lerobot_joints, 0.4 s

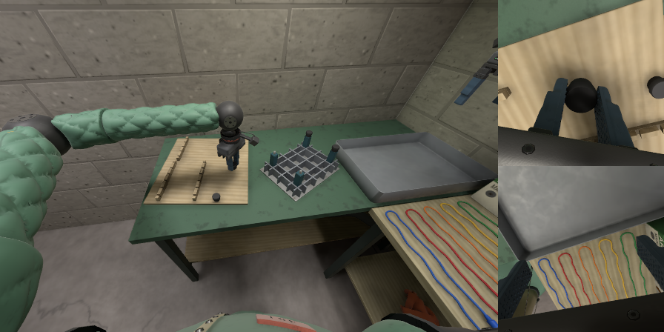R joints -3 109 9 96 109 -93 9, 624 -714 350, 0 0 -100, 0 -100 0, 110. L joints 85 37 -89 119 86 -91 -40, 632 41 100, -1 0 -100, -84 53 1, 29. Torso joints 598. Base. Head -2 43. Camera 143 -6 562, 72 -2 -69, -3 -100 0
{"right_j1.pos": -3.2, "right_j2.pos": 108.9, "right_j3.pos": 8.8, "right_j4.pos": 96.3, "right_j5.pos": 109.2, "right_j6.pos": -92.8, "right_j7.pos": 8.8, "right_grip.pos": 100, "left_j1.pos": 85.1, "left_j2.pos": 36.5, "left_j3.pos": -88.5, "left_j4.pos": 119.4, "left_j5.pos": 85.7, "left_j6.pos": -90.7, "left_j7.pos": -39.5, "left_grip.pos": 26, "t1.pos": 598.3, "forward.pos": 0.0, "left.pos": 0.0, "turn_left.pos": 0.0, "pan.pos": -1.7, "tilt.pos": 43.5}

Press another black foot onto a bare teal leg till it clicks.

{"right_j1.pos": -3.0, "right_j2.pos": 108.9, "right_j3.pos": 8.8, "right_j4.pos": 96.4, "right_j5.pos": 109.2, "right_j6.pos": -92.8, "right_j7.pos": 8.9, "right_grip.pos": 100, "left_j1.pos": 87.0, "left_j2.pos": 26.9, "left_j3.pos": -87.6, "left_j4.pos": 117.5, "left_j5.pos": 87.8, "left_j6.pos": -91.9, "left_j7.pos": -34.9, "left_grip.pos": 0, "t1.pos": 598.1, "forward.pos": 0.0, "left.pos": 0.0, "turn_left.pos": 0.0, "pan.pos": -1.8, "tilt.pos": 43.5}
